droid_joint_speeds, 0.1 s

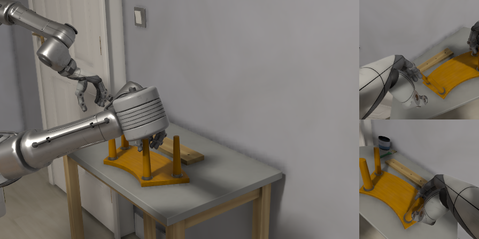R joints 104 73 -98 134 64 -49 88, 574 -115 138, -5 22 -97, 97 23 0, 29, tips 15 28 134, 25 73 135, 7 74 135, -11 74 131. L joints 138 63 -109 120 -91 66 -91, 511 109 228, 7 0 -100, -99 -10 -7, 47, tips 13 -19 134, 25 -82 136, 6 -82 135, -11 -83 131. Torso joints 505. Base. Camera -197 -1369 745, 55 76 -34, 81 -59 -2

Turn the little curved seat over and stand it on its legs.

[0.02, 0.06, -0.12, -0.02, -0.04, 0.26, 0.06, 0.78, 0.007, 0.026, 0.000, 0.000, -0.025, 0.000, 0.000, -0.025, 0.000, 0.000, -0.028, 0.005, 0.10, -0.18, -0.01, 0.15, -0.33, 0.12, 0.67, 0.54, 0.000, 0.000, 0.000, 0.000, 0.000, 0.000, 0.000, 0.000, 0.000, 0.000, 0.000, 0.000, -0.002, 0.000, 0.000, 0.00]
